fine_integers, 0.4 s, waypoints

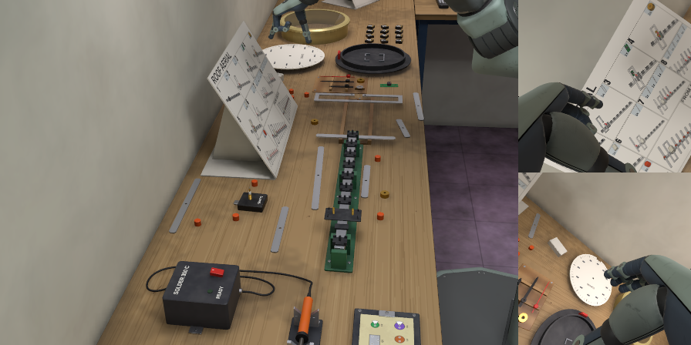R 466 -314 1168, 0 0 -100, 100 0 0, 81, tips 13 -10 103, 18 89 104, 3 90 105, -11 90 102. L 553 156 1106, 0 0 -100, -100 0 0, 61, tips 13 10 103, 13 -89 104, 5 -37 63, -9 -33 58. Base. Camera -69 1566 1638, 39 -77 -51, -90 -43 -5
46575,-31384,116755,-22213,-22202,32,8060,1252,-1034,10330,1775,8897,10428,330,8962,10529,-1055,8989,10218,55303,15571,110589,22208,-22202,-17,6083,1273,1050,10325,1318,-8885,10392,538,-3703,6324,-885,-3347,5781,0,0,0

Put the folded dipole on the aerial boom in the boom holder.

46583,-31390,116749,-22211,-22207,23,7120,1251,-1033,10330,1475,8897,10428,330,4944,9327,-1055,5789,9918,55306,15582,110582,22211,-22205,-8,6090,1261,1028,10332,1306,-8903,10415,549,-3679,6250,-861,-3345,5572,-1,-10,1
